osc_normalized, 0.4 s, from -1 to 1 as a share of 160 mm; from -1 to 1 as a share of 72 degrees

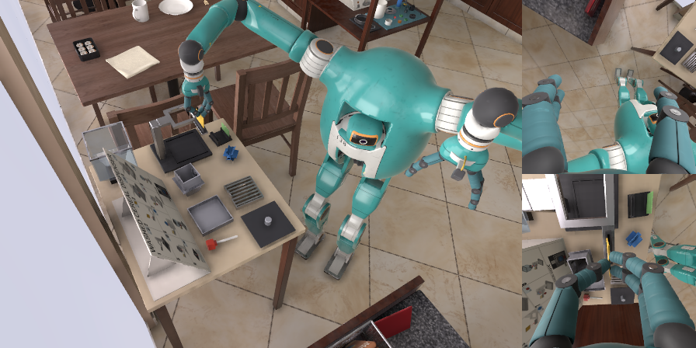R 375 -486 261, -1 2 -100, -92 40 2, 0, tips 0 -7 145, 12 8 146, -12 8 146. L 392 283 482, 0 0 -100, 6 -100 0, 126, tips 0 75 145, 12 -74 147, -12 -74 147. Base. Camera 1077 233 1167, -53 -34 -78, -58 81 4

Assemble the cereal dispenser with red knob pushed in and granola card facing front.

[-0.017, -0.017, -0.044, 0.062, 0.012, 0.001, 1.00, 0.000, 0.000, 0.000, 0.000, 0.000, 0.000, 0.000, 0.000, 0.000, 0.000, 0.000, 0.000, 0.000, 0.000, 0.000, -1.00, 0.000, 0.000, 0.000, 0.000, 0.000, 0.000, 0.000, 0.000, 0.000, 0.000, 0.000, 0.000]
